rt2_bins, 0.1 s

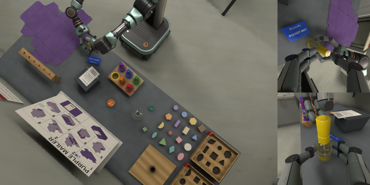R 621 -2 56, 31 83 -46, 94 -34 1, 30, tips 0 -23 145, 12 24 146, -12 25 146. L 627 22 138, 0 -61 -79, 0 -79 61, 34, tips 0 26 145, 12 -25 146, -12 -26 147. Base. Camera 838 569 1303, -13 -10 -99, -62 78 0

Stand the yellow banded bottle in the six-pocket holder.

0 128 128 128 128 128 128 223 128 128 128 128 128 128 128 128 128 128 128 128 128 128 128 186 128 128 128 128 128 128 128 128 128 128 128 128
